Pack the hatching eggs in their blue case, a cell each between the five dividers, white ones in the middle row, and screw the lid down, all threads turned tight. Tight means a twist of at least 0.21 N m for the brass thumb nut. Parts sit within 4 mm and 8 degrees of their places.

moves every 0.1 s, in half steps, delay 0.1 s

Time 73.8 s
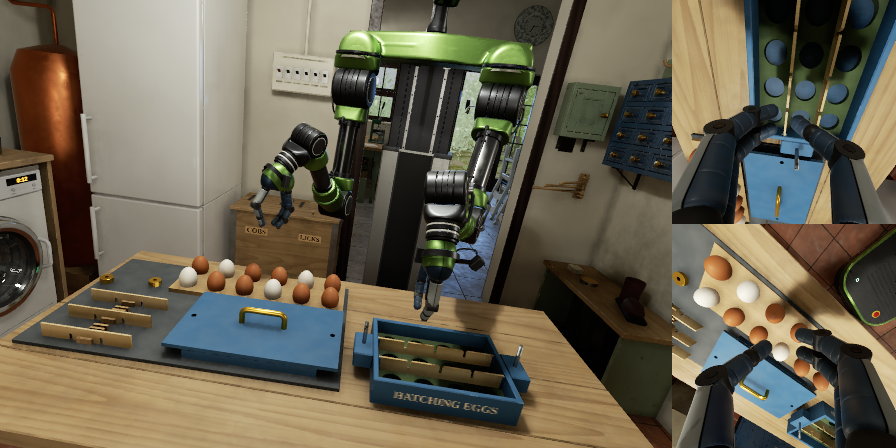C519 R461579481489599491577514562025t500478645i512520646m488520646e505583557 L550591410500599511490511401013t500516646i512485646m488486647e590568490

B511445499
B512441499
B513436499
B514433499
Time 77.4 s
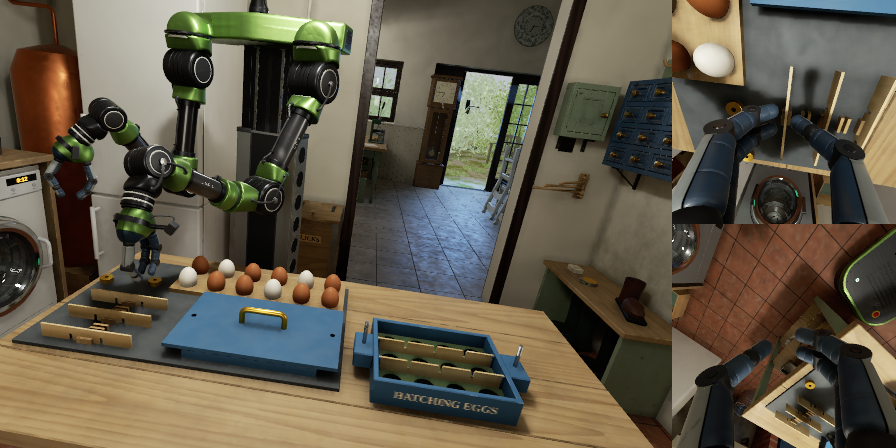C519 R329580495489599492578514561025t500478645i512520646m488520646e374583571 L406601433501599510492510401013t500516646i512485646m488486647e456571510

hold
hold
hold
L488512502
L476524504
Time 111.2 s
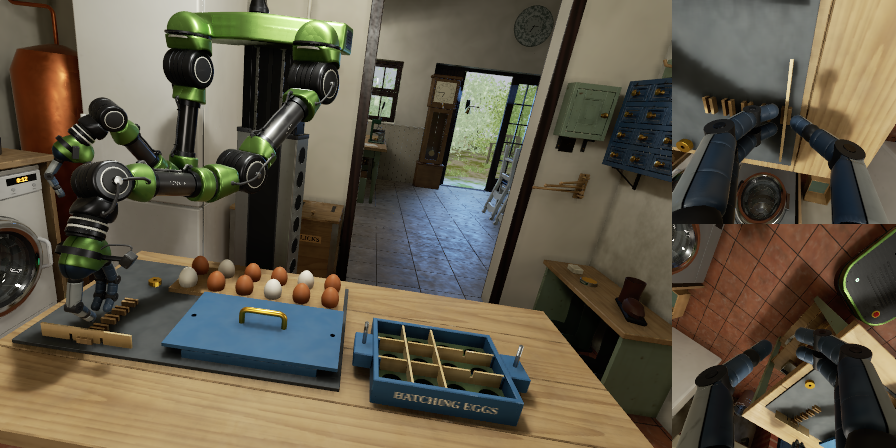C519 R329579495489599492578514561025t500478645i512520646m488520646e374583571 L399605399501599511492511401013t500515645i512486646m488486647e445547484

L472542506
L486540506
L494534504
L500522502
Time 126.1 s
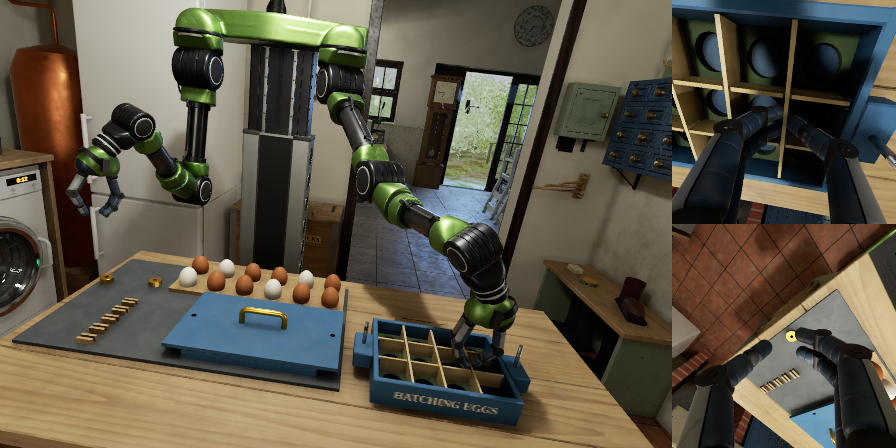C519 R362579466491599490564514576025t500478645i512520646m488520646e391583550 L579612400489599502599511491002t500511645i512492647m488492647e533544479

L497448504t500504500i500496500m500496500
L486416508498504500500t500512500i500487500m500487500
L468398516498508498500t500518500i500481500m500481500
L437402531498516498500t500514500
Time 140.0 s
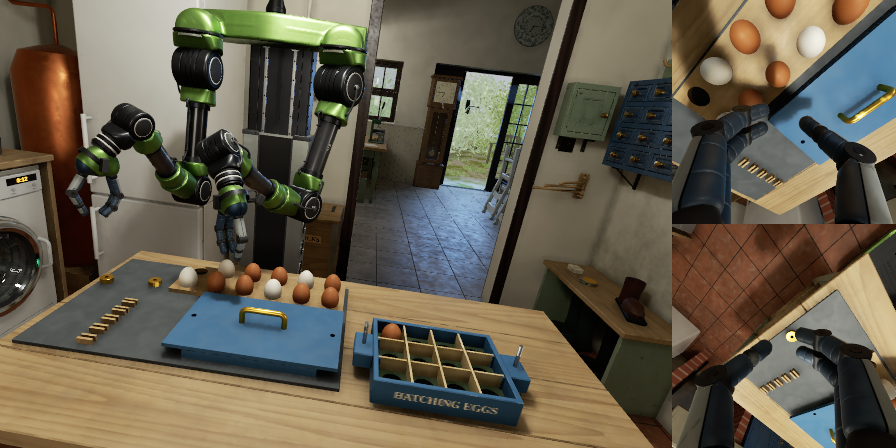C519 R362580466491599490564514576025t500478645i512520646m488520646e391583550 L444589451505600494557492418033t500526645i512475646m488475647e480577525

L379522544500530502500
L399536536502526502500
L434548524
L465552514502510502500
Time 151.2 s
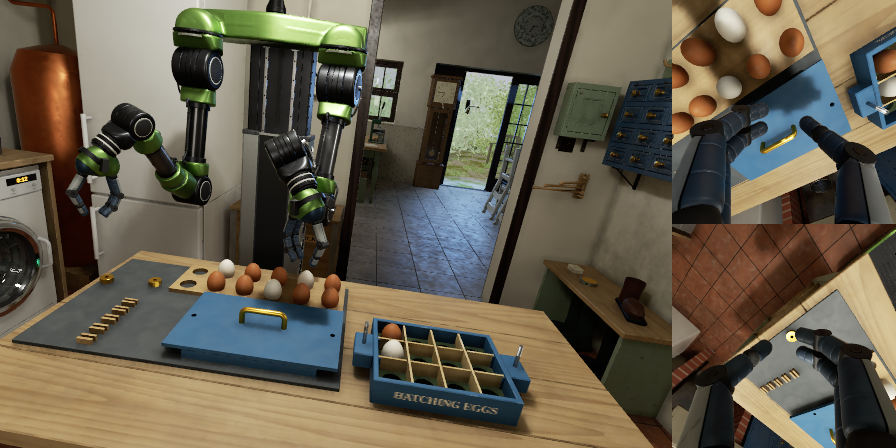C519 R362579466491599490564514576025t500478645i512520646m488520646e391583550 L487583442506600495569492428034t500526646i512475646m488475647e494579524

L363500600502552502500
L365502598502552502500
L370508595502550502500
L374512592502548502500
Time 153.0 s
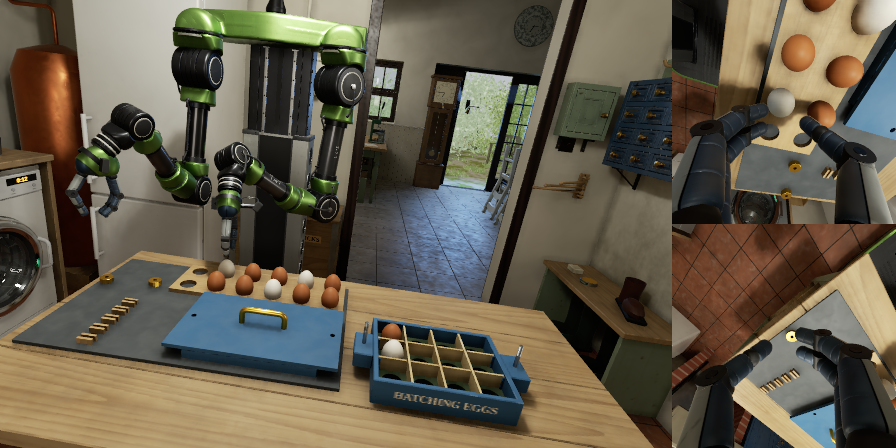C519 R362579466491599489564514576025t500478645i512520646m488520646e391583550 L441599475501600493516493401034t500526646i512475646m488475647e497583545

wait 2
L502516500t500504500i500496500m500496500
L500532500
L500542500m500497500
L500542502
L500538502500500500500
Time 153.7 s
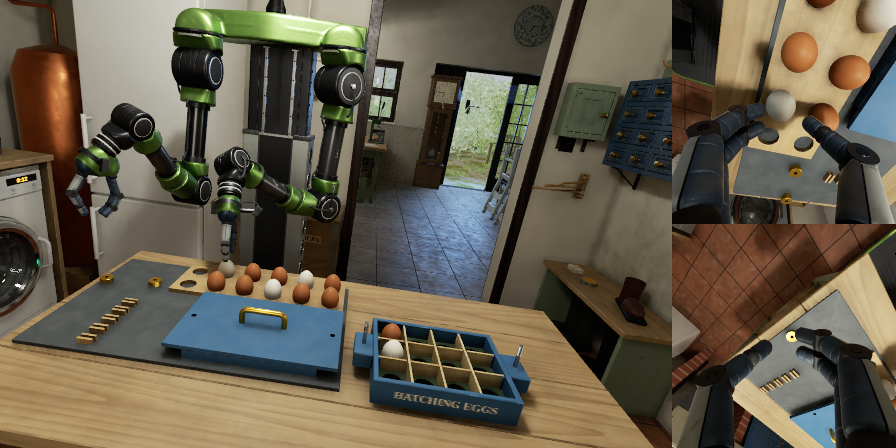C519 R362579466491599490564514576025t500478645i512520646m488520646e391583550 L440604475501600493516493401041t500530646i512471646m488471647e499583547

L502534502
L502522502
L502512502
hold
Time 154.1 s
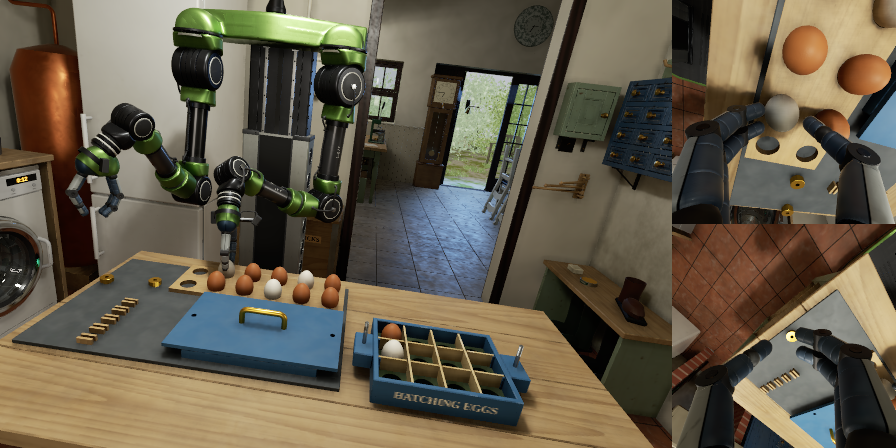C519 R362579466491599489564514576025t500478645i512520646m488520646e391583550 L440609475501600493516493401042t500530646i512471646m488471647e500583548

hold
hold
Lt500495500i500504500m500505500
L502500500
Lt500495500i500504500m500506500
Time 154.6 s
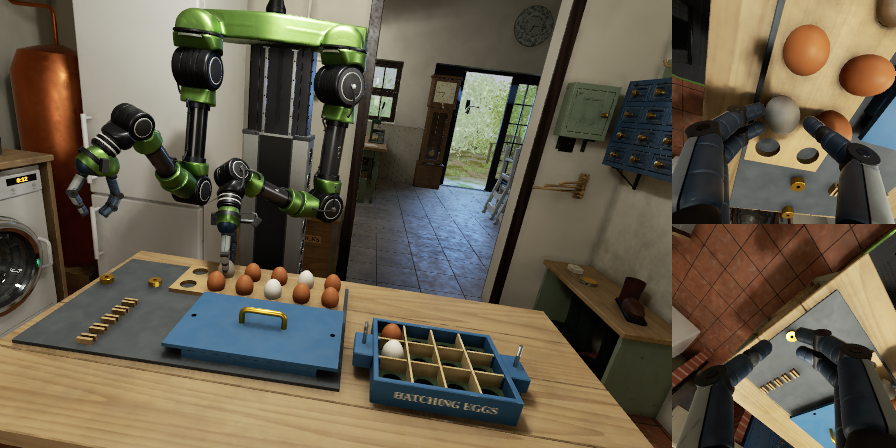C519 R362579466491599489564514576025t500478645i512520646m488520646e391583550 L440610475501600493516493401040t500529646i512472646m488472647e500583548

Lt500495500i500504500m500506500
Lt500495500i500504500m500506500
L500500502t500495500i500504501m500506500
Lt500500499i500504500m500500499
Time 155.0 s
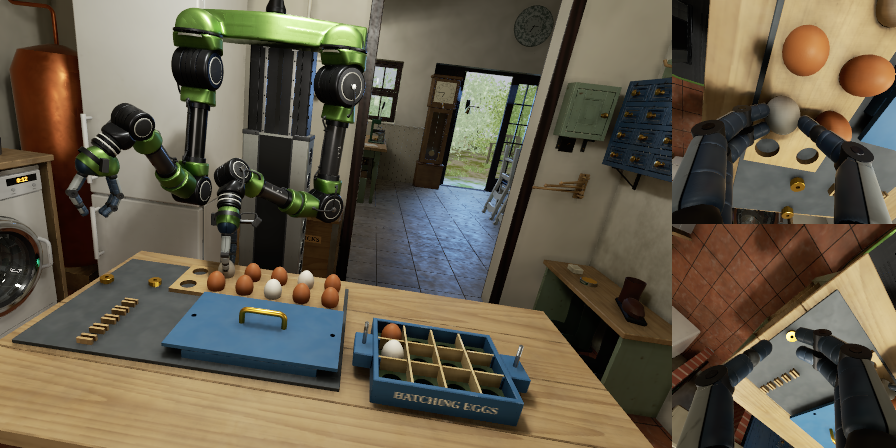C519 R362579466491599489564514576025t500478645i512520646m488520646e391583550 L441610475501600493516493401029t500523646i512477646m488478647e500583548

Lt500498499i500501500m500503499
Lt500494498i500502499m500505498
L502496500t500490497i500504498m500507498
L502476502t500492498i500504499
L504450501
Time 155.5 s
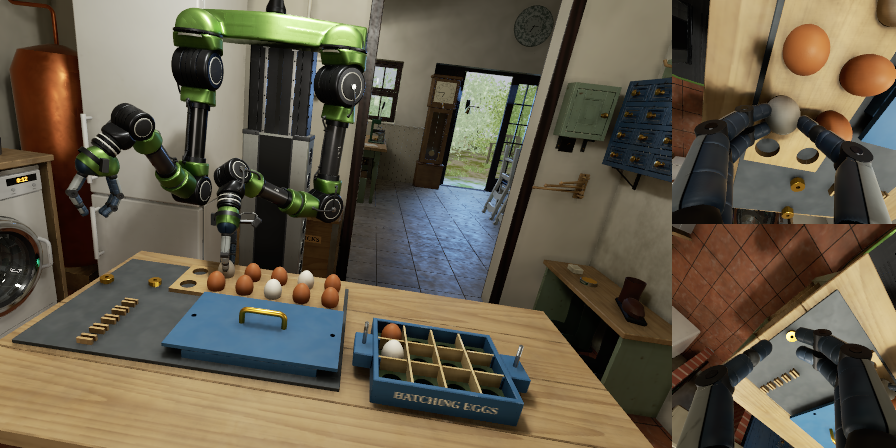C519 R362580466491599490564514576025t500478645i512520646m488520646e391583550 L440610475501600493516493401026t500522645i512478646m488478647e500583548

L516420493500496500500
L534404480500488500500
L564408462500478500500t500493498i500505498m500508498
L592426444500470500500t500492498i500506498
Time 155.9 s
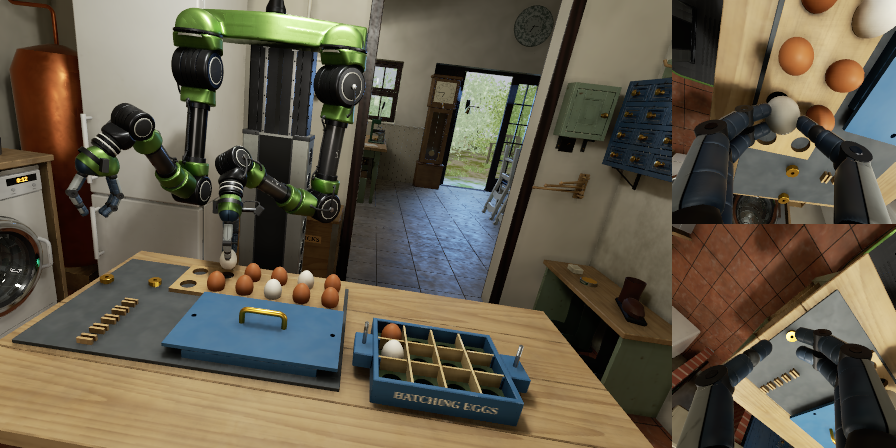C519 R362579466491599489564514576025t500478645i512520646m488520646e391583550 L444597473501600493519493402026t500522645i512478647m488478647e496583544

L615450431500464498500t500491498i500507498m500509498
L631470421500460498500t500491497
L638484417500456498500
L643494416498454498500
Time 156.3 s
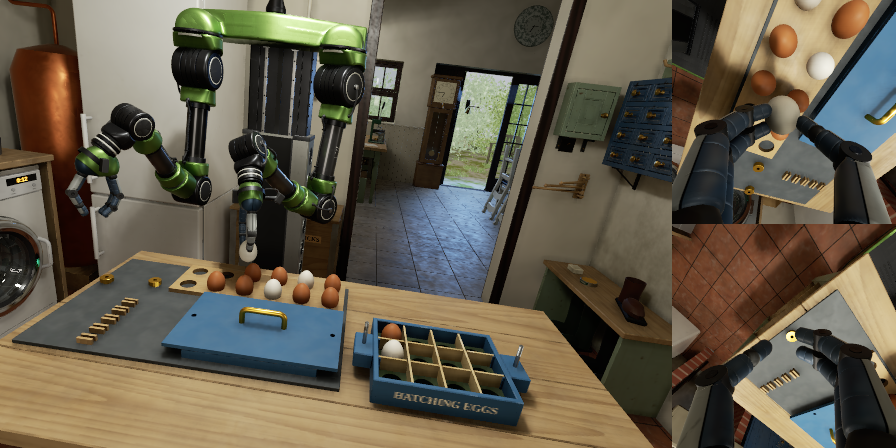C519 R362580466491599489564514576025t500478645i512520646m488520646e391583550 L462589461502600494539494408026t500521645i512478646m488479647e495582539

L643498414498454498500
L643498414498454498500
L643500414498454498500
L643500414498454498500
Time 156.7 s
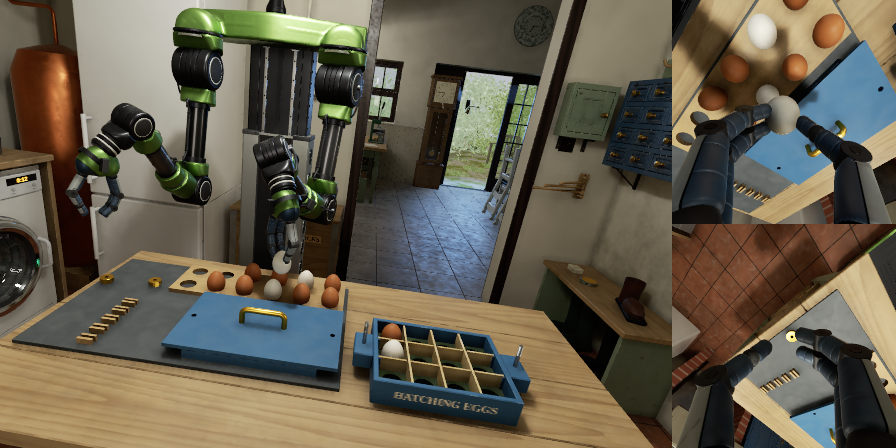C519 R362579466491599489564514576025t500478645i512520646m488520646e391583550 L485588447504600495561494421026t500521645i512478646m488478647e496581530

L643500414498454498500
L645498412498454498500
L645498412498454498500
L645498412498454500500
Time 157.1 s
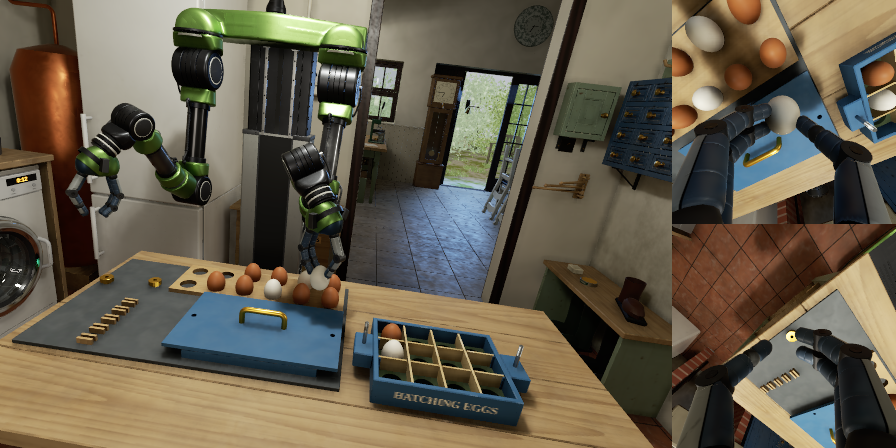C519 R362579466491599489564514576025t500478645i512520646m488520646e391583550 L509588432505600497580494440026t500521645i512478646m488478647e500577517

L643500414498454500500
L643500414498454498500
L643500414498454498500
L641500415498454498500
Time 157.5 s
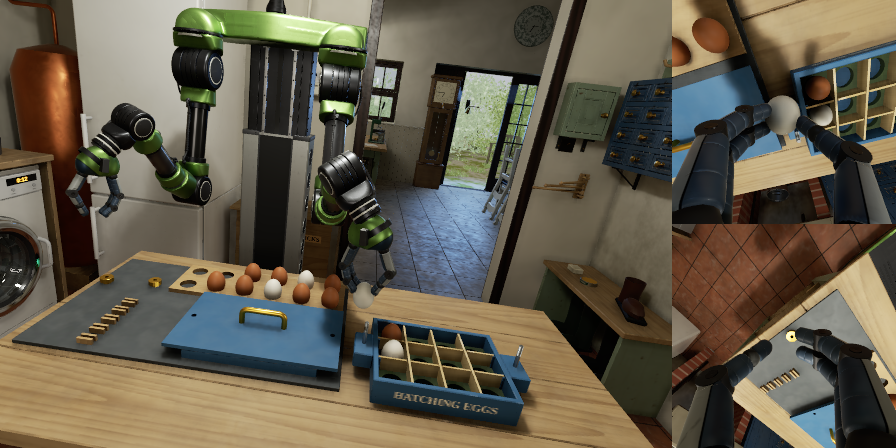C519 R362579466491599489564514576025t500478645i512520646m488520646e391583550 L532589418506600498592494462026t500521645i512478646m488478647e507570501

L631508421498458498500
L613520430498464498500
L580536452498474498500
L546546472498484500500
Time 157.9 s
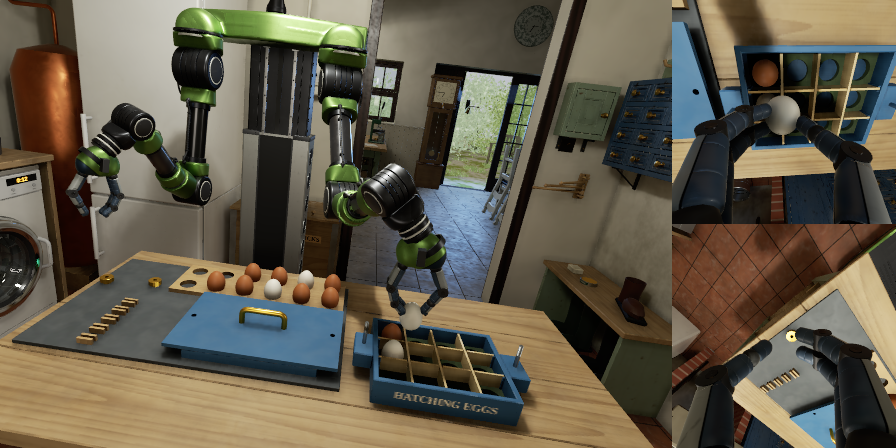C519 R362579466491599489564514576025t500478645i512520646m488520646e391583550 L553591405507600500599493485026t500521645i512478646m488478647e516559488

L518538489
hold
hold
Lt500495499i500505499m500508498
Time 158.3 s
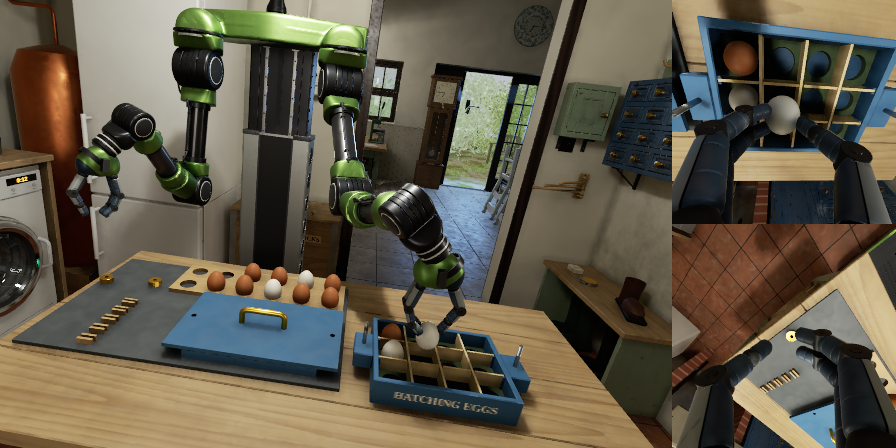C519 R362579466491599489564514576025t500478645i512520646m488520646e391583550 L558596402507600500599493490026t500521645i512478646m488478647e517558487

hold
hold
Lm500507498
hold
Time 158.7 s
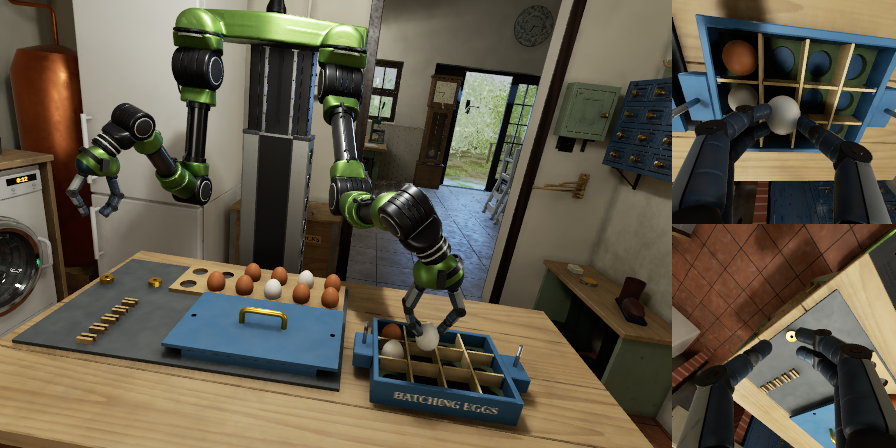C519 R362579466491599490564514576025t500478645i512520646m488520646e391583550 L557597402507600499599493490026t500522646i512479647m488479647e517558487

hold
L498496502
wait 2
L498516502
L498534502
L498548502
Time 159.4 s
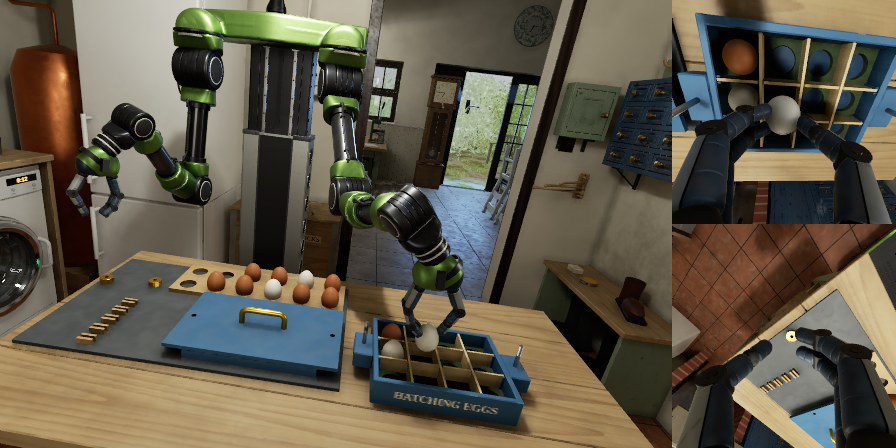C519 R362579466491599489564514576025t500478645i512520646m488520646e391583550 L557599402507600499599493490026t500522646i512479647m488479647e517559487

L498550502
L498544502
L497538504
hold
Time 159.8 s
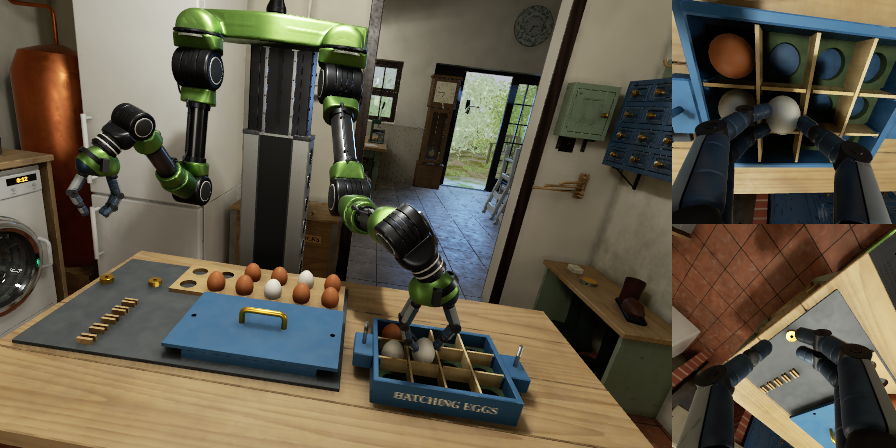C519 R362579466491599490564514576025t500478645i512520646m488520646e391583550 L557607402507600500599493490026t500522646i512479647m488479647e516559488

L499512504
hold
hold
hold
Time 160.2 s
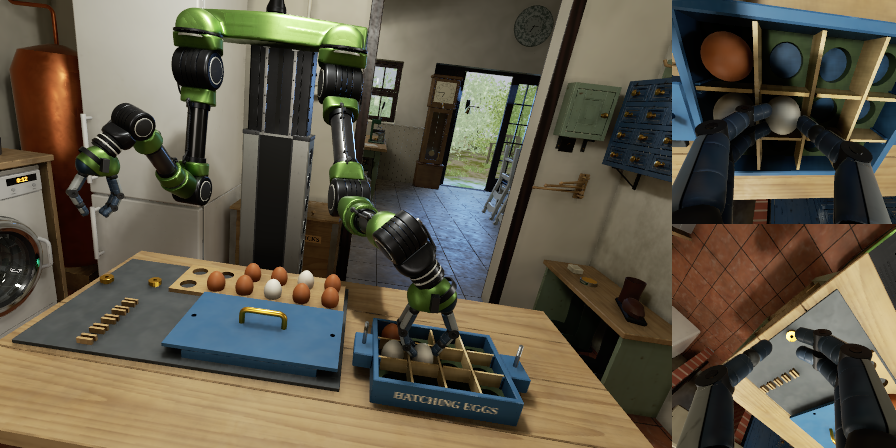C519 R362579466491599490564514576025t500478645i512520646m488520646e391583550 L557609402507600500599493490026t500522646i512479647m488479647e516560489

Lt500495499i500503499m500505499
L500500502t500498500i500501500m500502500
Lt500501500i500499500m500499500
L498496502t500502500i500498500m500498500
L498474502t500503500i500497500m500497500
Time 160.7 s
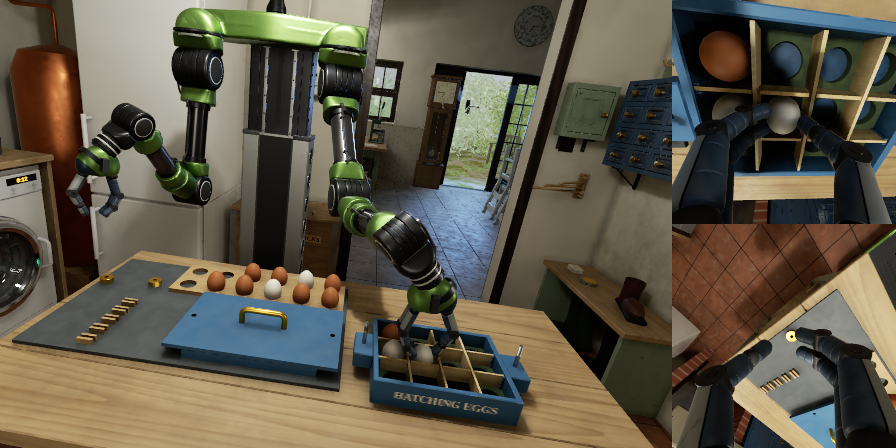C519 R362579466491599490564514576025t500478645i512520646m488520646e391583550 L557609402507600499599493490029t500523646i512477647m488478647e516560489

L495450503
L486420508500504498500t500501500i500499500
L468406516500508500500
L437410533500516500500m500500499
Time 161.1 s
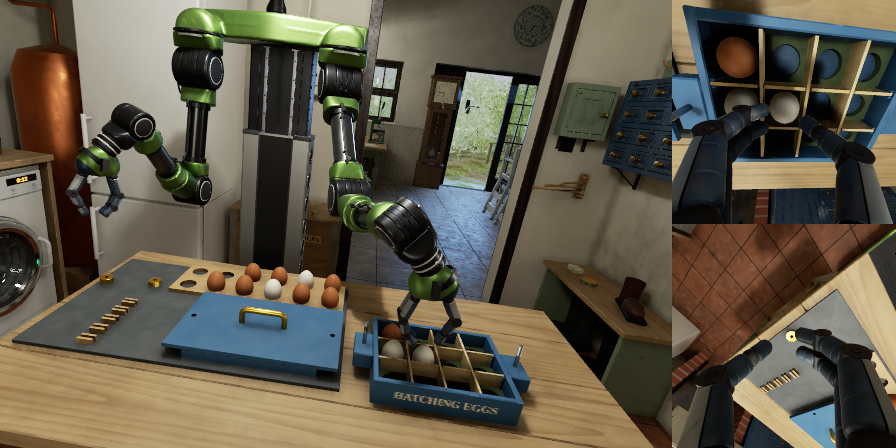C519 R362579466491599490564514576025t500478645i512520646m488520646e391583550 L555598403507600499599493488033t500526646i512476647m488475648e515560489

L405428547500524500500
L378454560500530500500
L363474567502534500500
L356490572502536500500
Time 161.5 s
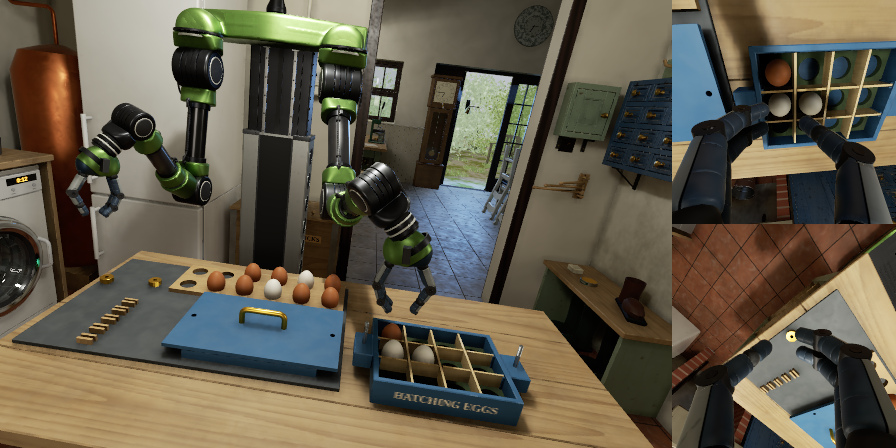C519 R362579466491599490564514576025t500478645i512520646m488520646e391583550 L538589411507600497596492473033t500526646i512476647m488476647e508567497

L353496574502538500500
L353500574502538500500
L351500573502538500500
L351502573502538500500
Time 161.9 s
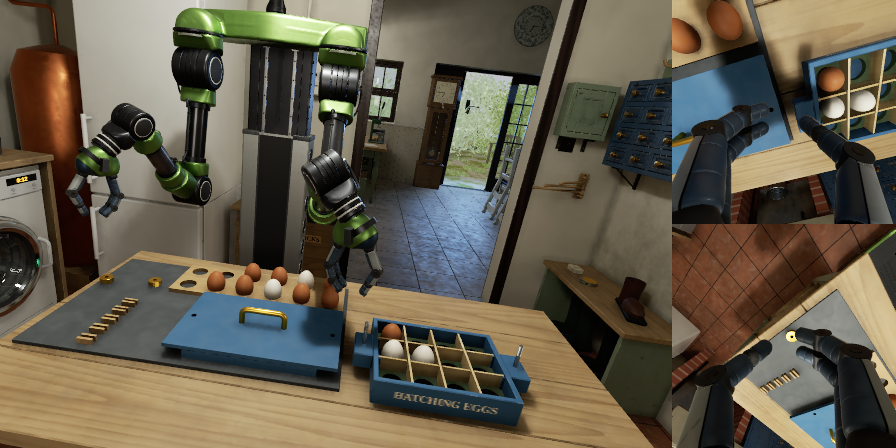C519 R362579466491599490564514576025t500478645i512520646m488520646e391583550 L513588423507600496588492453033t500526646i512476647m488476647e499574509

L351502573502538502500
L353502574502538502500
L353500573502538502500
L352500571500538500500
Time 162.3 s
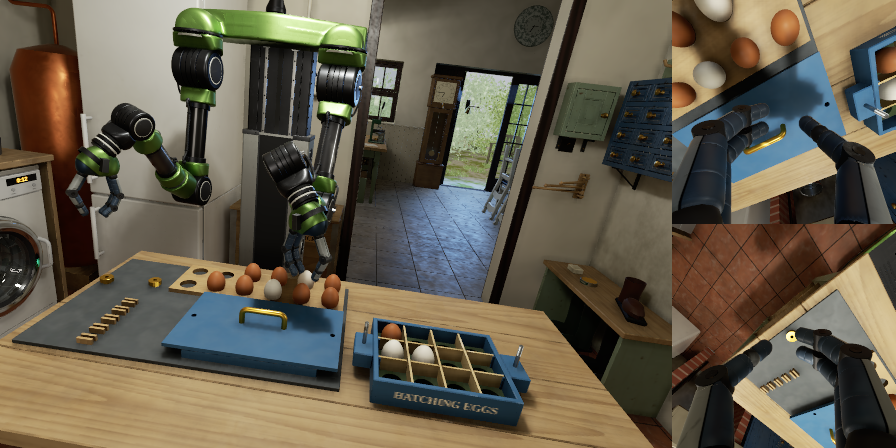C519 R362579466491599490564514576025t500478645i512520646m488520646e391583550 L489588434506600495576492435033t500526646i512476647m488476647e493578520

L352500571500538500500
L352502571502538500500
L354502572502538502500
L358506570502538502500
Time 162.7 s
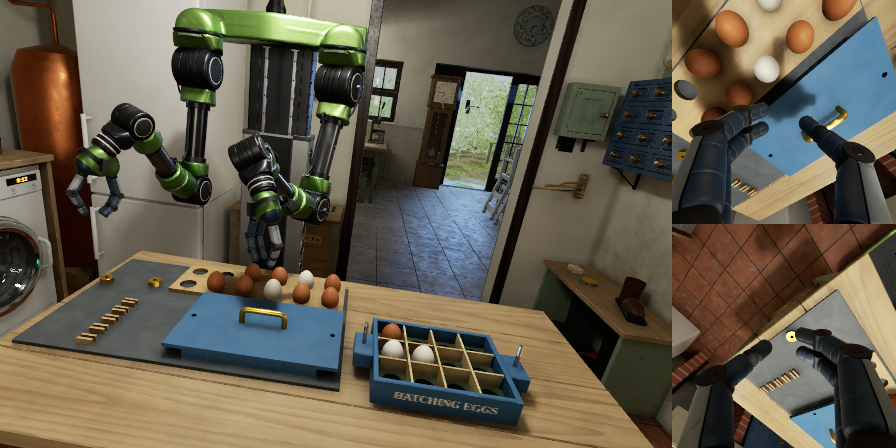C519 R362579466491599490564514576025t500478645i512520646m488520646e391583550 L464589446505600494560492420033t500526646i512476647m488476647e489579526

L367510568502536502500
L383524559502530502500
L403536548502524502500
L434550534500516502500
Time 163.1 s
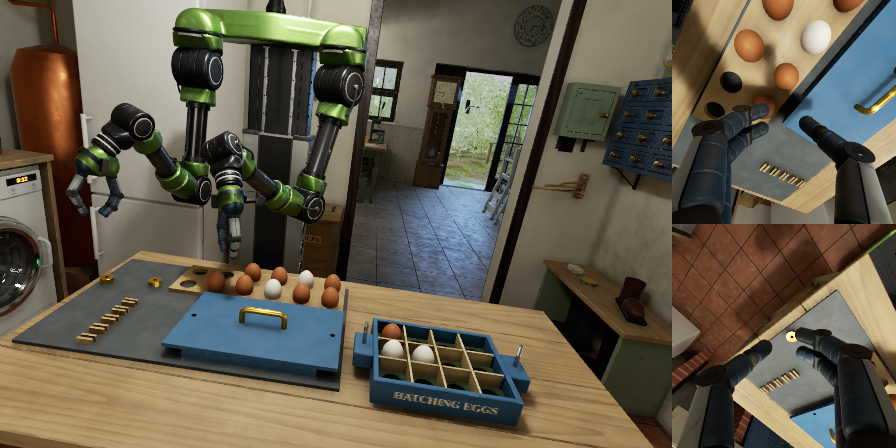C519 R362579466491599490564514576025t500478645i512520646m488520646e391583550 L446591455504600494546493411033t500526646i512476647m488476647e485580529

L464554519500510502500
L486542510
hold
hold
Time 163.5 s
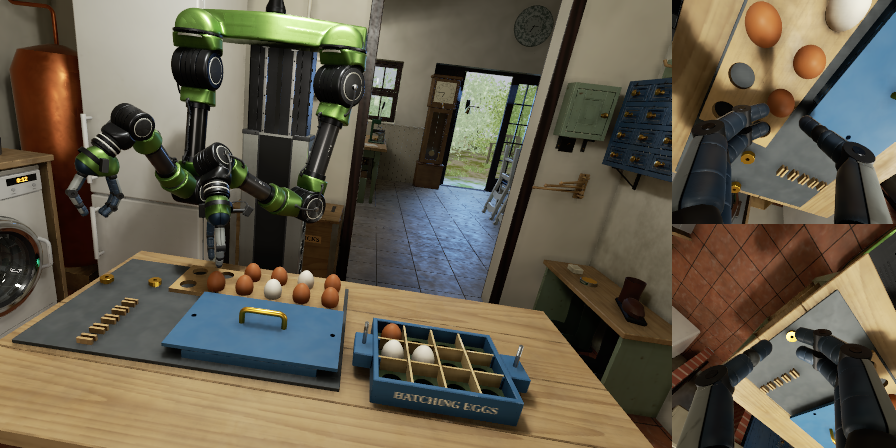C519 R362579466491599490564514576025t500478645i512520646m488520646e391583550 L439599458503600494541493409033t500526646i512476647m488476647e486580533

hold
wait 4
L504498501
hold
hold
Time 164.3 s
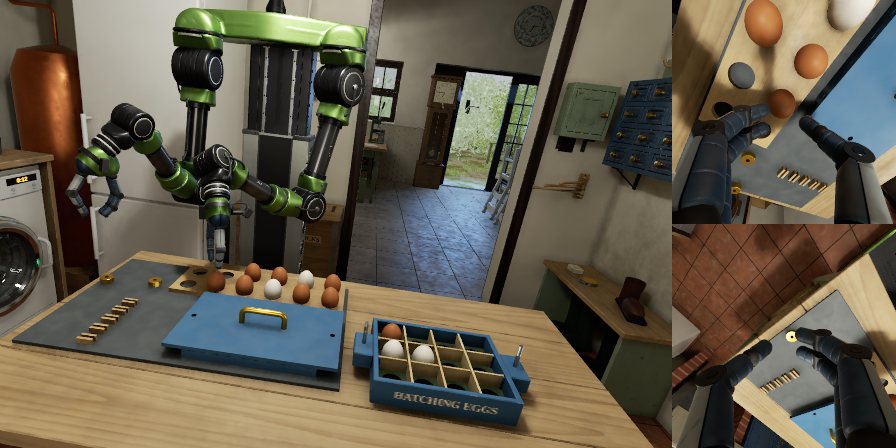C519 R362580466491599489564514576025t500478645i512520646m488520646e391583550 L439599458503600494540493409033t500526646i512476647m488476647e486580533

hold
Lt500503500i500497500m500496500
Lt500505500i500495500m500495500
Li500496500
hold
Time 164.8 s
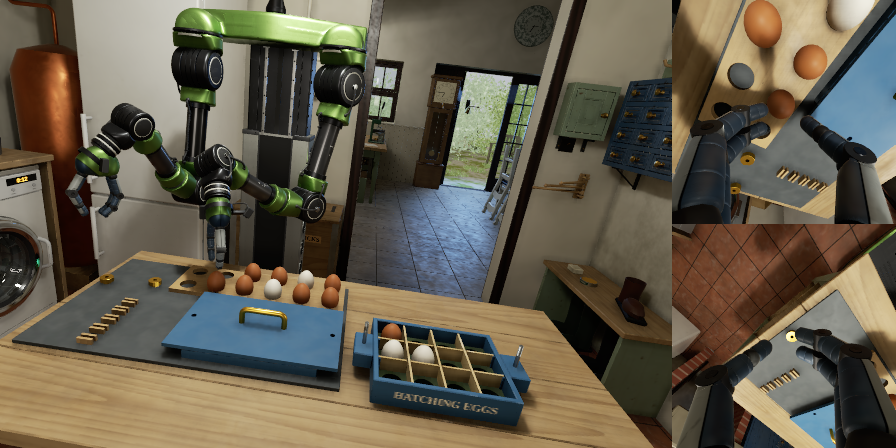C519 R362580466491599489564514576025t500478645i512520646m488520646e391583550 L440599458503600494540493409039t500529646i512472647m488472647e486580533

L500502502
L500516500
L498530498
L498540498
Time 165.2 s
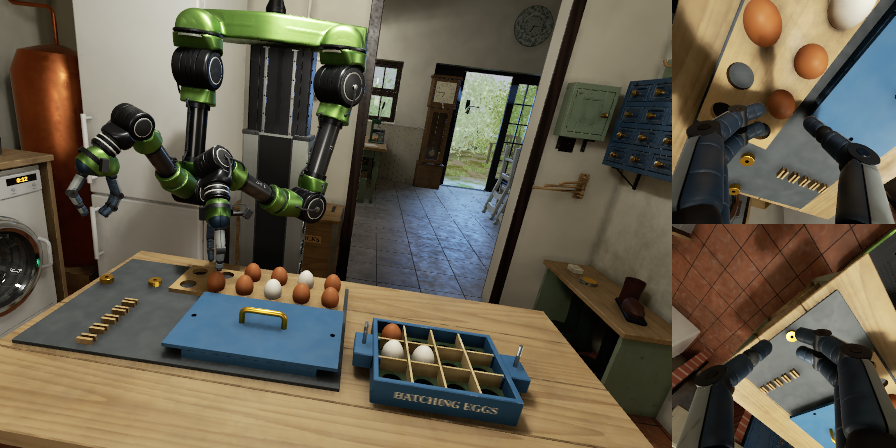C519 R362580466491599489564514576025t500478645i512520646m488520646e391583550 L439601458503600494540493409042t500530646i512471647m488471647e487581534

L498540500
L500538500
L502532502
L502522502
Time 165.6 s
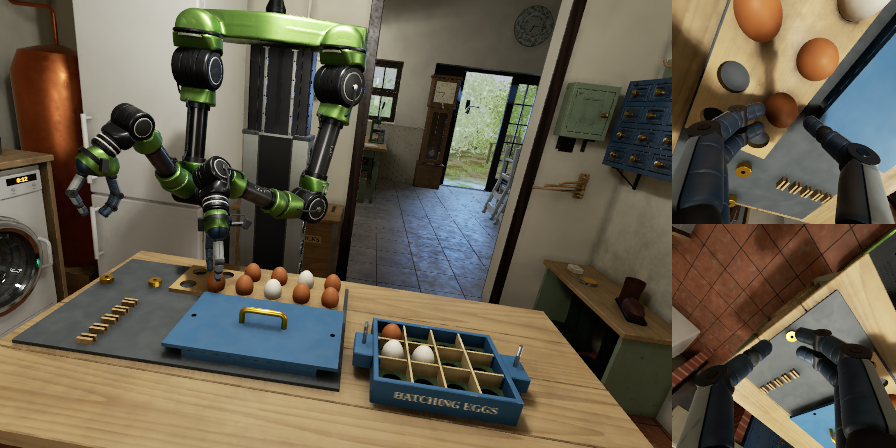C519 R362580466491599489564514576025t500478645i512520646m488520646e391583550 L439608457503600494540493409042t500530646i512471647m488471647e488581535

hold
hold
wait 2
L502500500t500494500i500505500m500505500
L502502500
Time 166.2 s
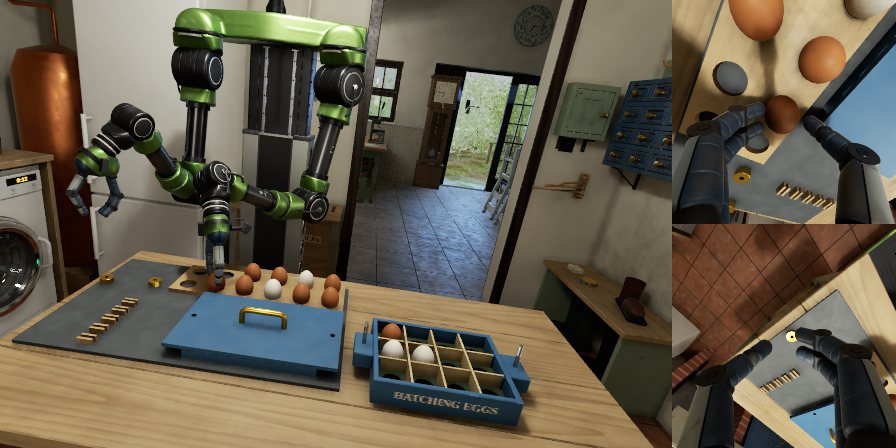C519 R362580466491599489564514576025t500478645i512520646m488520646e391583550 L439609457503600494540493409042t500530646i512471647m488471647e488581535

Lt500494500i500505500m500505500
Lt500494500i500505500m500505500
Lt500494500i500506500m500505500
Lt500499500i500501500m500502500
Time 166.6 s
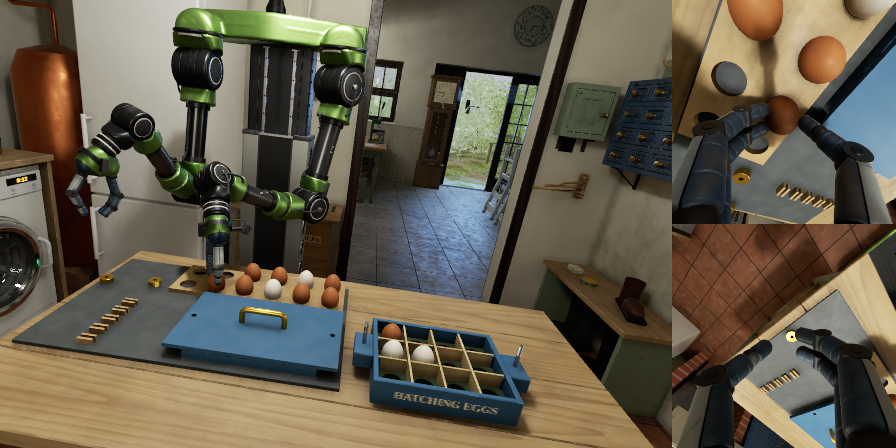C519 R362579466491599489564514576025t500478645i512520646m488520646e391583550 L439610457503600494540493409030t500523646i512477647m488476647e488581535

Lt500496498i500503499m500502499
Lt500492497i500505498m500505498
Lt500489496i500508497m500507498
L500494502t500491497
L500474502t500491497
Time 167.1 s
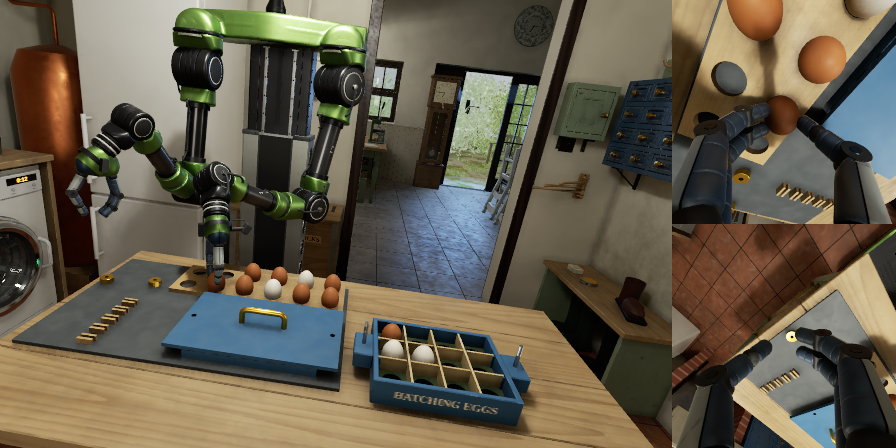C519 R362580466491599490564514576025t500478645i512520646m488520646e391583550 L439610457503600494540493409028t500522645i512477647m488477647e488581535

L504448501m500507498
L519418496500496500500
L541402488500490500500
L576408478500482500500
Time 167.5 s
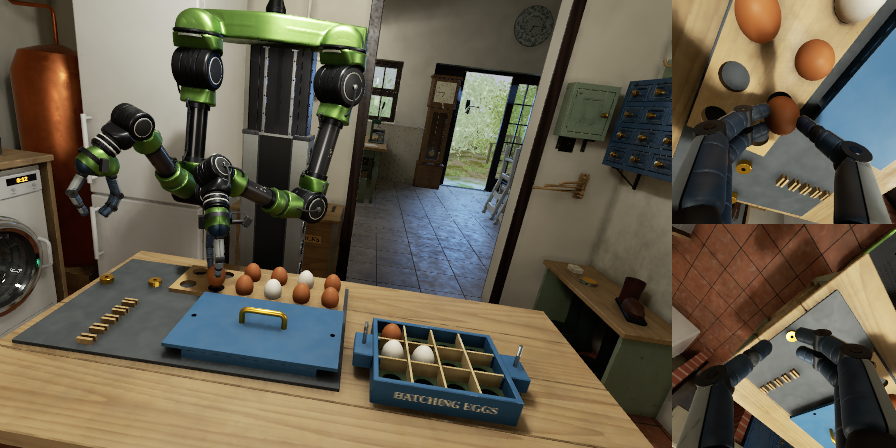C519 R362580466491599489564514576025t500478645i512520646m488520646e391583550 L440601457503600494541493409027t500522645i512477647m488477647e486580533

L606426466500474500500
L632452458500466500500
L648472453500462498500
L656486451500460498500
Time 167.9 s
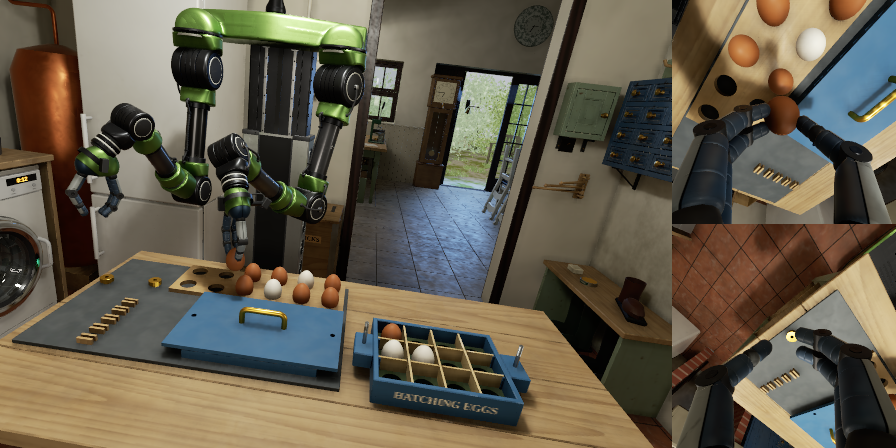C519 R362580466491599489564514576025t500478645i512520646m488520646e391583550 L458590451503600494555493417027t500522645i512477647m488477647e489580529

L661494450500460498500
L660496450500460498500
L662498450498460498500
L663498448498460498500
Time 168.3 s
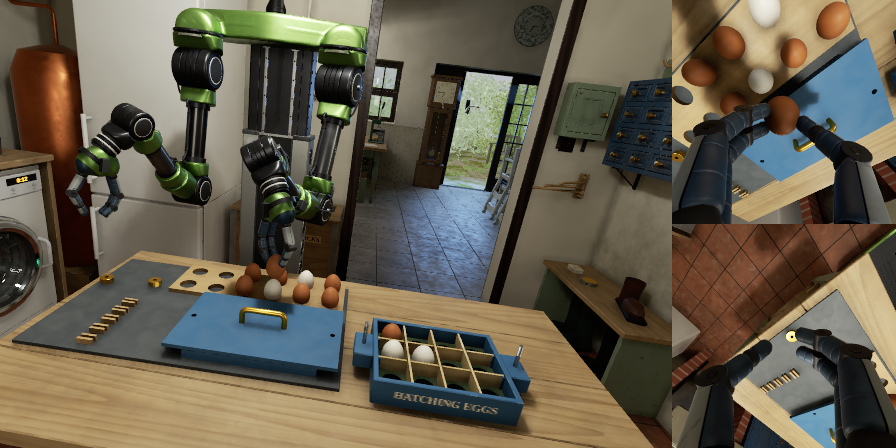C519 R362579466491599489564514576025t500478645i512520646m488520646e391583550 L484588442505600496572494431027t500522645i512477647m488477647e494580525

L663498448498460498500
L663498448500460498500
L663500448500458498500
L663500448498458498500
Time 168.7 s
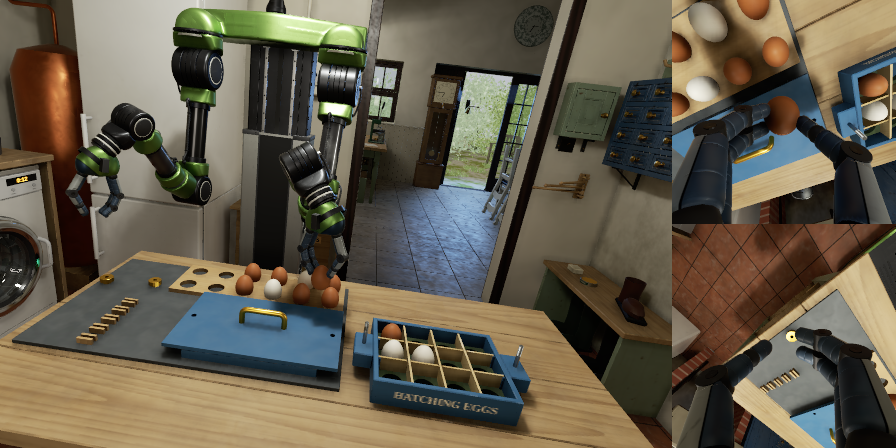C519 R362579466491599489564514576025t500478645i512520646m488520646e391583550 L510588433506600497586494449027t500522645i512477647m488477647e500577516

L661500448498458498500
L661498448498460498500
L659500447498460498500
L650508452498464500500
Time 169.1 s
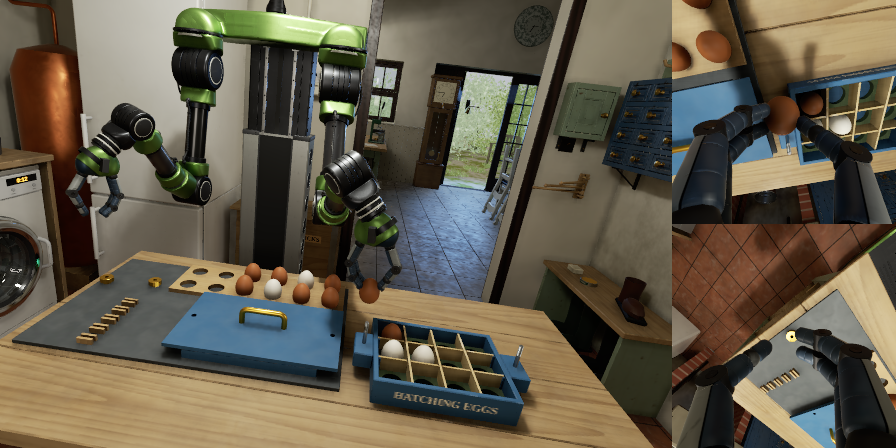C519 R362579466491599489564514576025t500478645i512520646m488520646e391583550 L537589424506600499595493471027t500522645i512477647m488477647e509572505

L630518458498468500500
L593534471498476498500
L552546484
L522538494
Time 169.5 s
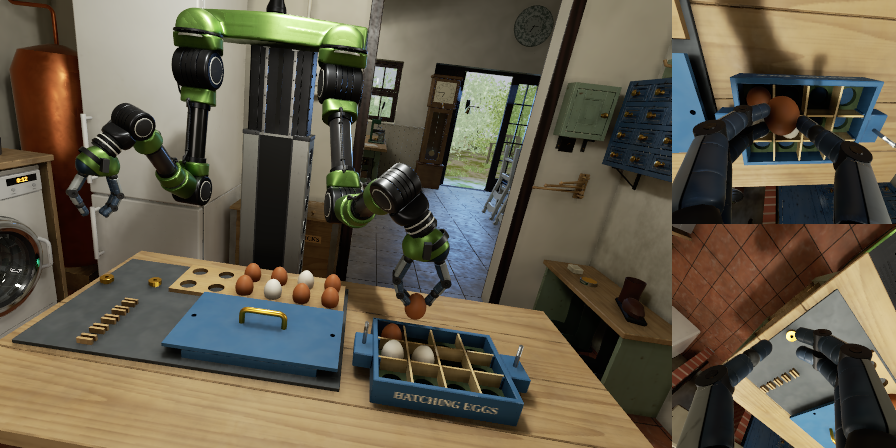C519 R362579466491599489564514576025t500478645i512520646m488520646e391583550 L557592418506600500599494488027t500522645i512477647m488477647e516567499

hold
hold
hold
L500500502
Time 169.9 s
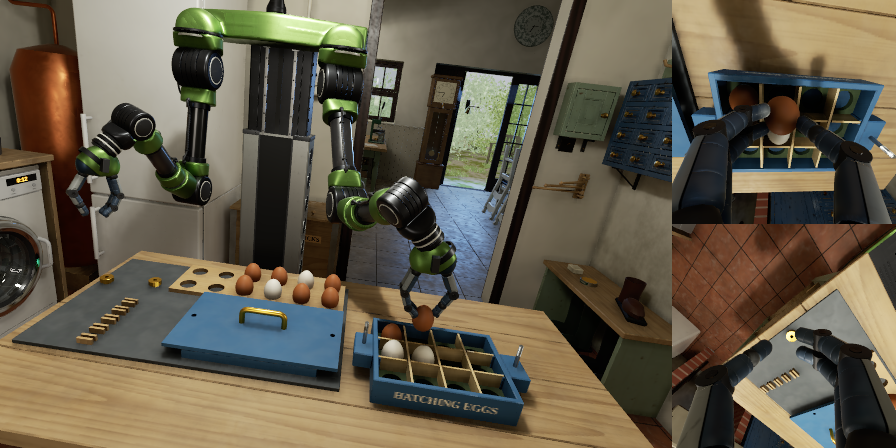C519 R362579466491599489564514576025t500478645i512520646m488520646e391583550 L559596417507600499599493489027t500522645i512477647m488477647e516568499

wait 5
L498498502
hold
hold
L498516502
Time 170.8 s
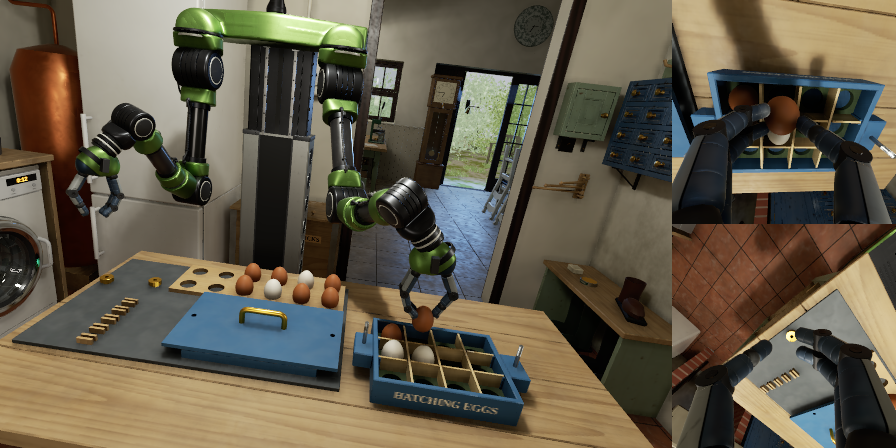C519 R362579466491599490564514576025t500478645i512520646m488520646e391583550 L559597417507600499599492489027t500522645i512477647m488477647e516568499

L498534502500500502500
L498548502
L500550502
L500544502
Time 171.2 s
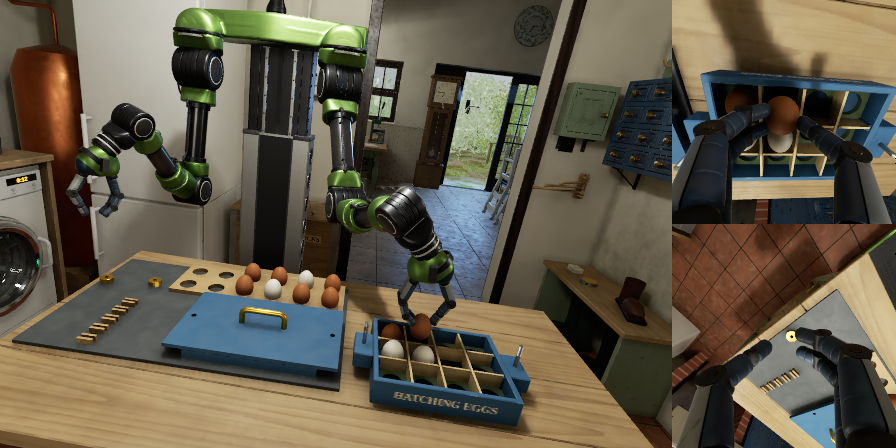C519 R362579466491599490564514576025t500478645i512520646m488520646e391583550 L558603417507600499599493489027t500522645i512477647m488477647e515569500

L500538502t500492498i500508498m500508498
L498524502
hold
hold
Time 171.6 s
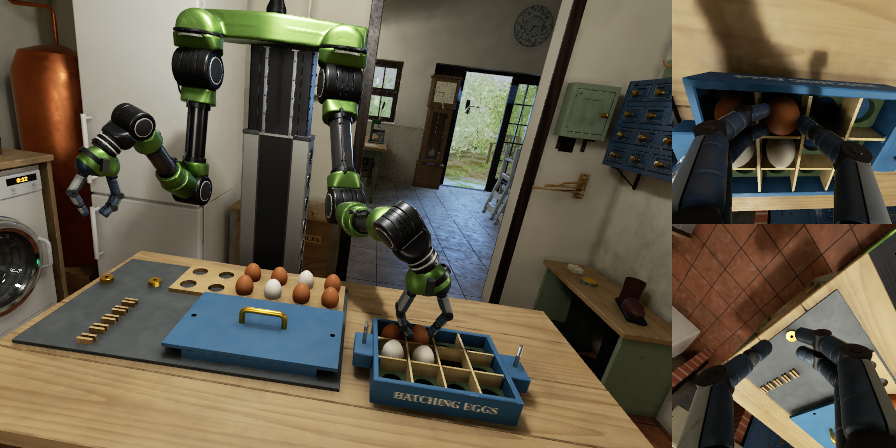C519 R362579466491599490564514576025t500478645i512520646m488520646e391583550 L558608417507600499599493489027t500522645i512477647m488477647e515569501

L500498502
hold
hold
L500498502t500496499i500504499m500504499
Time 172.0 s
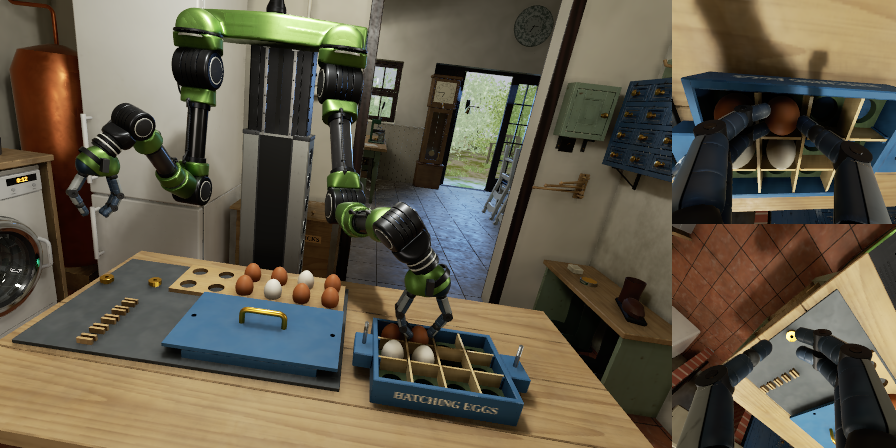C519 R362579466491599490564514576025t500478645i512520646m488520646e391583550 L558609417507600499599493489027t500522645i512477647m488477647e515569501

L500500502t500499500i500501500m500501500
Lt500501500i500498500m500498500
L500496502t500503500i500497500m500497500
L500476502
